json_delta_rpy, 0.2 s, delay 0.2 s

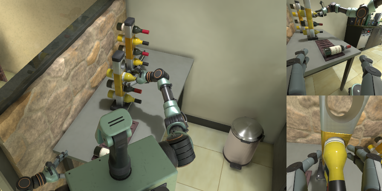R 770 -357 252, 75 53 -40, 63 -75 19, 64, tips 0 -41 145, 12 40 147, -12 40 147. L 442 107 134, 19 -96 -19, -98 -20 1, 126, tips 0 75 145, 12 -74 147, -12 -74 147. Base. Camera -384 153 1327, 63 -34 -70, -47 -88 0

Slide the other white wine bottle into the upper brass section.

{"right": {"position": {"x": -1.9, "y": -2.2, "z": -3.1}, "rotation": {"roll": 0.8, "pitch": -0.9, "yaw": -0.1}}}
